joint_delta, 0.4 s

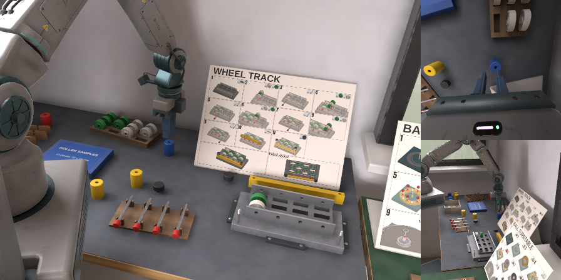R joints 28 51 -13 97 19 34 -109, 486 -327 86, 0 0 -100, 84 -54 0, 20. Torso joints 600. Base. Camera -526 -219 648, 85 -20 -50, -19 -98 7

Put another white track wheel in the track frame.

R398555475384520569615500 B500500500
